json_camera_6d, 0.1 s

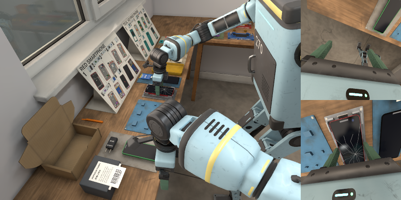R 53 -65 1096, 4 72 69, 27 -67 69, 74. L 48 197 570, 5 74 67, 15 -67 72, 110. Base. Camera 1493, -5 -74 -67
{"right": {"position": [0.053, -0.065, 1.096], "rotation": [-0.961, -0.160, 0.225, 0.273, -0.673, 0.688], "gripper": 0.074}, "left": {"position": [0.048, 0.197, 0.570], "rotation": [-0.988, -0.061, 0.145, 0.148, -0.673, 0.724], "gripper": 0.110}, "base": [0.000, 0.000, 0.000]}

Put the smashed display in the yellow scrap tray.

{"right": {"position": [0.054, -0.065, 1.097], "rotation": [-0.961, -0.160, 0.225, 0.273, -0.673, 0.687], "gripper": 0.060}, "left": {"position": [0.048, 0.196, 0.570], "rotation": [-0.988, -0.061, 0.145, 0.148, -0.673, 0.724], "gripper": 0.110}, "base": [0.000, 0.000, 0.000]}
